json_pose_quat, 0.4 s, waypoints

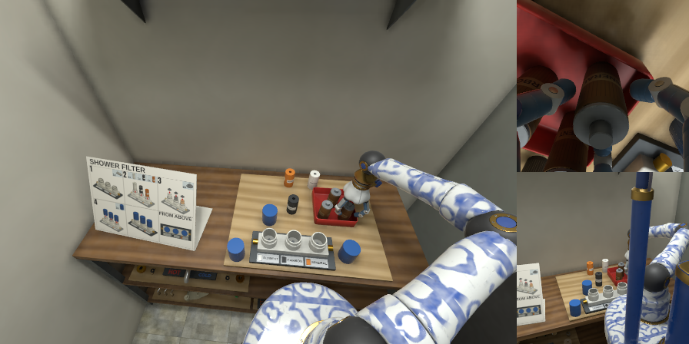R 534 -147 84, 0 1 -100, -100 5 0, 54, tips 0 -35 147, 30 17 146, -30 17 146. Base. Head 5 47. Camera 19 157 820, 68 5 -73, 8 -100 0
{"arm": {"position": [0.534, -0.147, 0.084], "rotation": [0.002, -0.690, 0.723, 0.004], "gripper": 0.054, "thumb": [0.000, -0.035, 0.147], "index": [0.030, 0.017, 0.146], "middle": [-0.030, 0.017, 0.146]}, "base": [0.000, 0.000, 0.000], "head": [0.079, 0.822]}

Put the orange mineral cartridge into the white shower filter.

{"arm": {"position": [0.535, -0.147, 0.111], "gripper": 0.055, "thumb": [0.000, -0.036, 0.147], "index": [0.031, 0.018, 0.146], "middle": [-0.031, 0.018, 0.146]}}
